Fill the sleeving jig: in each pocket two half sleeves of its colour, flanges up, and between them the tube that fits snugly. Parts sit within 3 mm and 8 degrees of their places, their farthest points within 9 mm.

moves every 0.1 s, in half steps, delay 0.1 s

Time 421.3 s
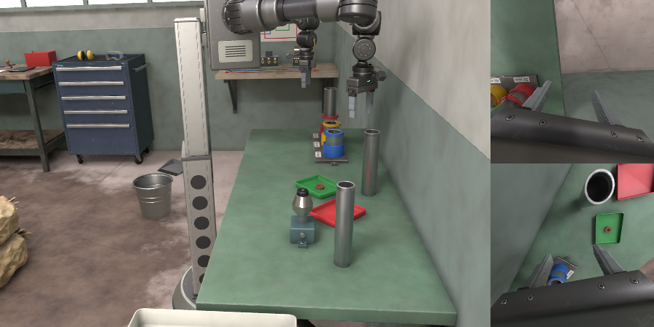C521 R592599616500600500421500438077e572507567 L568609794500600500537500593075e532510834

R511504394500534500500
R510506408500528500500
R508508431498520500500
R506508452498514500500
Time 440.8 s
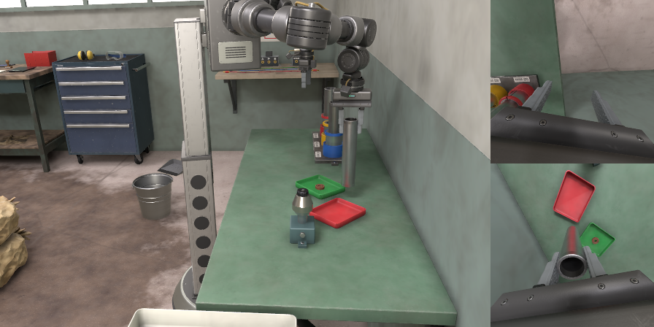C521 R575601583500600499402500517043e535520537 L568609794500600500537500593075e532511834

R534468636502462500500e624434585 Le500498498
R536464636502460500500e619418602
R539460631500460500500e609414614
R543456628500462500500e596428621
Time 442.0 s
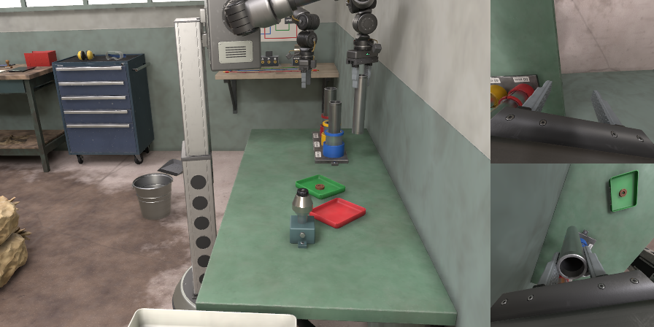C521 R600582659499600499417499445043e585490602 L568609794500600500537500593075e532511834

R491482635502454498500e508490627
R469490635500452500500e501494624
R452498626502452500500e494498618
R442504616502454500500e488500611
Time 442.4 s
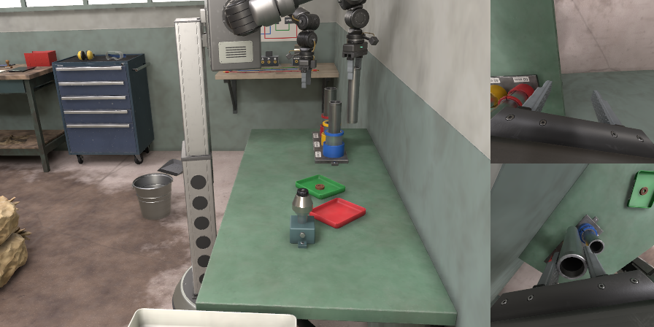C521 R597580685500600499438500422043e586487627 L568609794500600500537500593075e532511834

R444508595500460500500e486502591
R449508578500468500500e486504579
R457510558500474500500e488506560
R466508542502480500500e490506543
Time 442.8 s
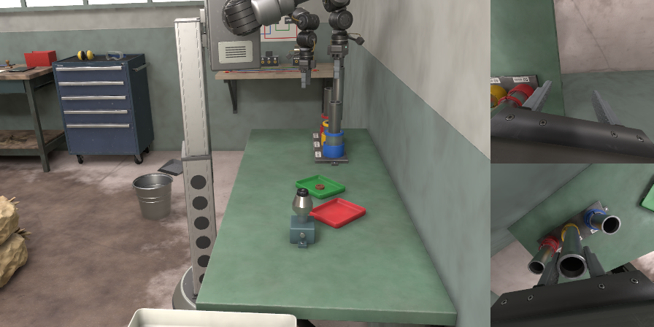C521 R587583704500600500460500408043e584488646 L568609795500600500537500593075e532511834

R478506523500488500500e493504526
R488502511e497502513
Re499502504
hold
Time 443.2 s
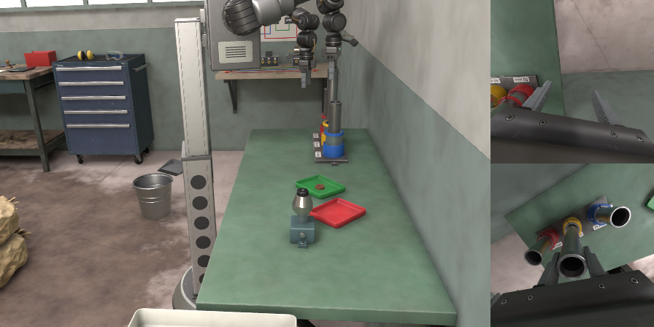C521 R583585708500600500467500406043e583489652 L568609795500600500537500593075e532511834

hold
hold
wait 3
R496494499
hold
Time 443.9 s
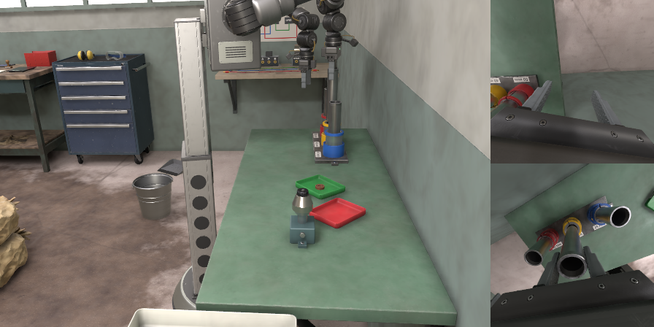C521 R583585708500600500467500406043e583490652 L568609795500600500537500593075e532511834

hold
hold
R502500498
R505506495
R503514495
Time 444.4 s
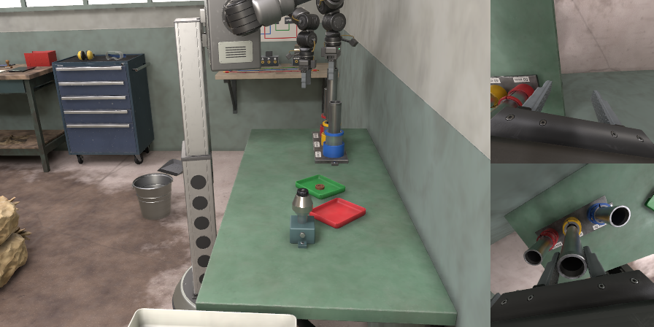C521 R583585708500600500467500406043e583490652 L568609794500600500537500593075e532511834

R502518498502498500500
R498518500
R498516500500500500500e501508504
R498512500e499506506
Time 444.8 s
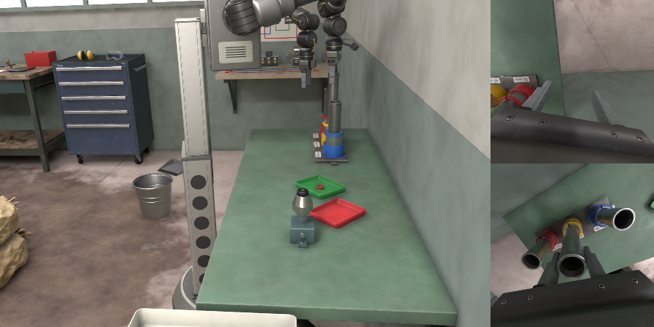C521 R584589708500600500468500405043e584493652 L568609794500600500537500593075e532511834

Re500504502
R498502498
hold
R498502498
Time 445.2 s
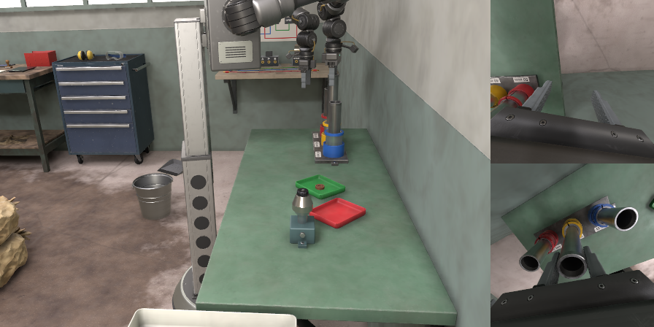C521 R584590708501600500467500406043e584494653 L568609795500600500537500593075e532511834

hold
hold
R498508500
R500520498
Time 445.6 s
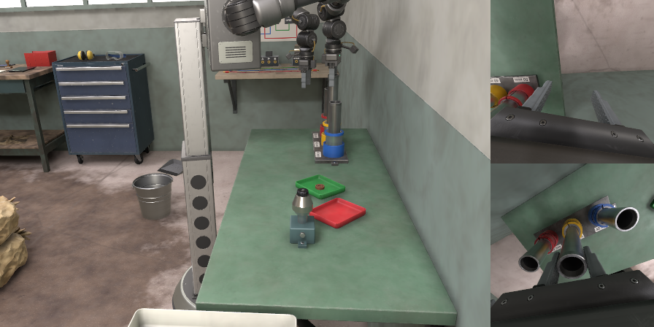C521 R584591708501600500467500406043e584494653 L568609794500600500537500593075e532511834

R500538498
R500552498
R498562500
R498564500e504544509
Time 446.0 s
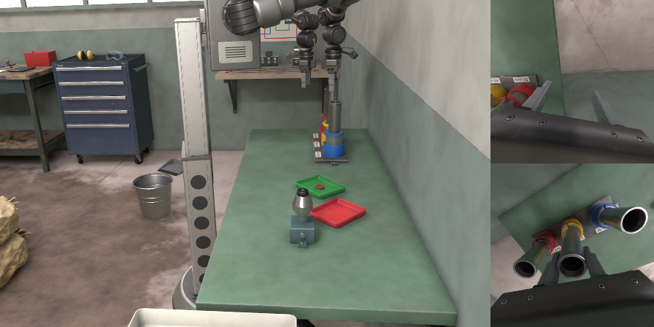C521 R584598708501600500467500406043e585499653 L568609794500600500537500593075e532511834

R498558498e502538510
R498550498e500534510
R498538498
R498528498
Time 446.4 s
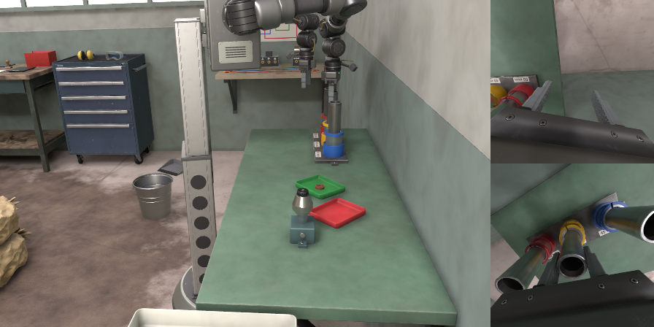C521 R584609708501600500467500406043e585507656 L568609795500600500537500593075e532511834

R500514498
R500514498
hold
R500516498
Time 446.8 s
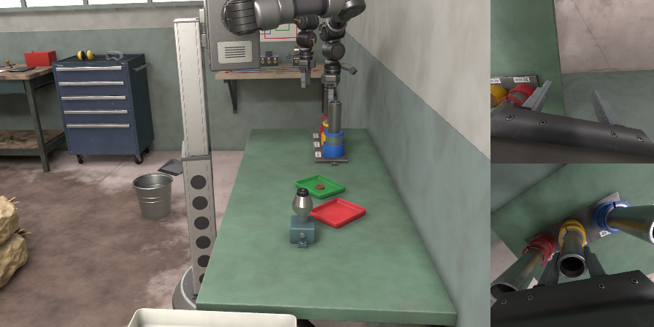C521 R584611708501600500467500406043e585509656 L567609794500600500537500593075e532511834

hold
hold
R500516498500500500512
hold
hold
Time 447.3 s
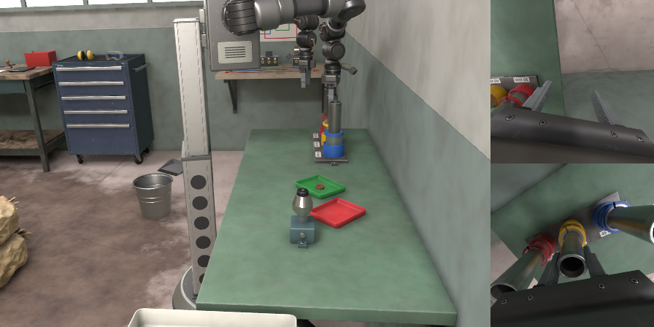C521 R584612708501600500467500406043e585509656 L567609794500600500537500593075e532511834

hold
R500498500502500500510
R498488500
R498476498
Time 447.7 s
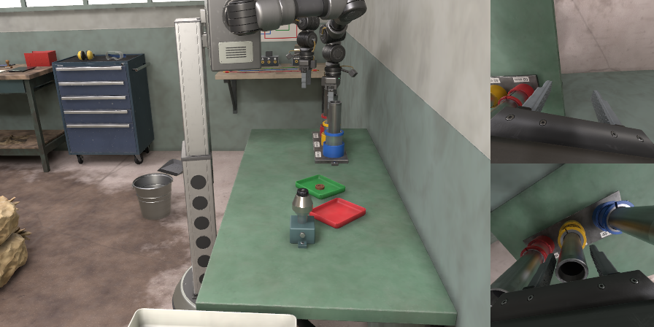C521 R584614708500600500467500406065e585511656 L568609795500600500537500593075e532511834

R500456500
R502438500
R500430498
R494432493
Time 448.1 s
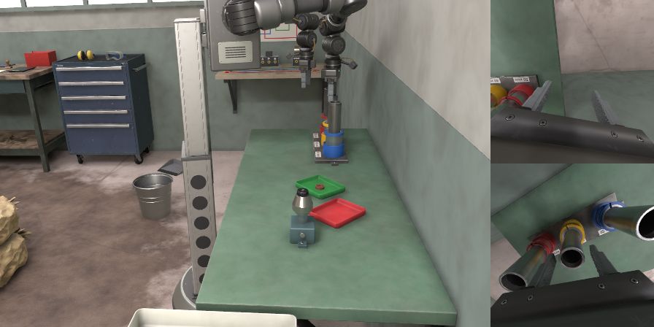C521 R584604708501600500467501406065e585505655 L568609794500600500537500593075e532511834

R479438480
R462446465
R444452448e501454457
R436454438e501454453
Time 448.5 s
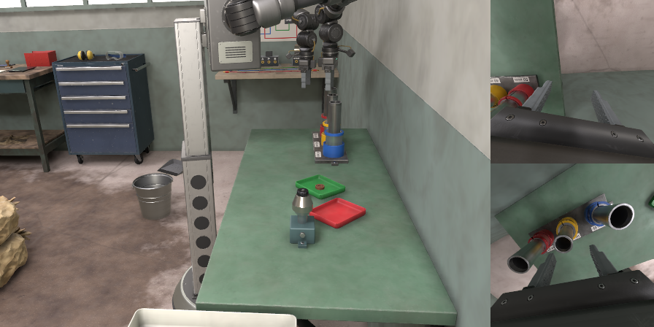C521 R579593703501600501467501406065e585496650 L568609795500600500537500593075e532511834

R436460438e499460455
R442468445
R455478458
R467486470
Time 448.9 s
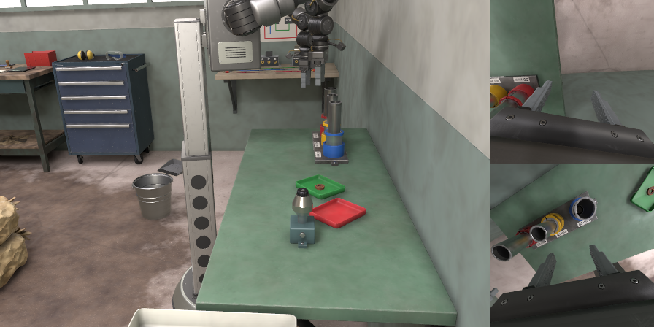C521 R567585692501600501467501406065e585488641 L567609794500600500537500593075e532511834

R482492483
R492496491
hold
hold
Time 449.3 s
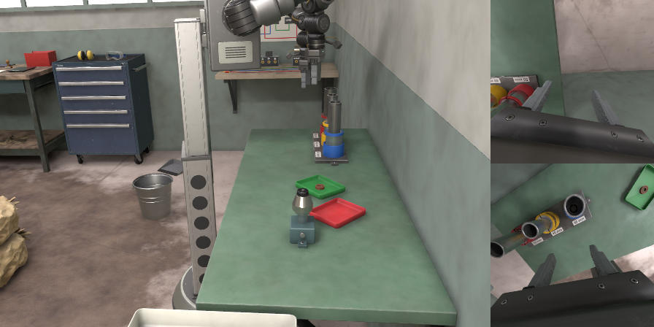C521 R564584689501600500467501406065e585486639 L568609794500600500537500593075e532511834

hold
hold
hold
R500502502
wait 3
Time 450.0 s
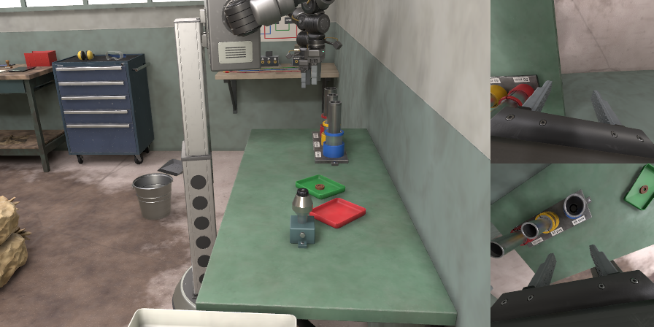C521 R564584689500600500467500406065e585487639 L568609794500600500537500593075e532511834

hold
hold
hold
hold
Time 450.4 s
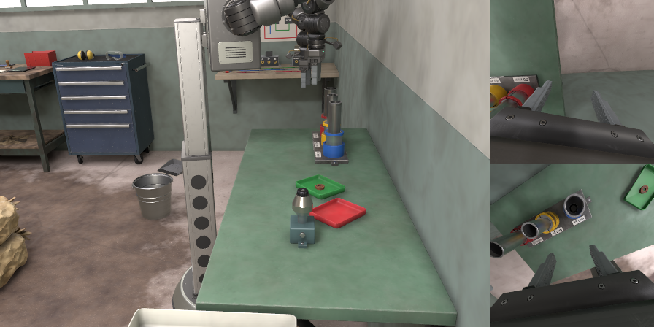C521 R564584689500600500467500406065e585487639 L568609794500600500537500593075e532511834

hold
hold
hold
hold
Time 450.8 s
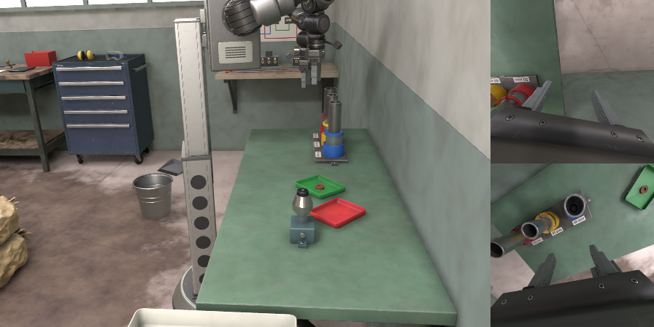C521 R564584689500600500467500406065e585487639 L568609794500600500537500593075e532511834

done
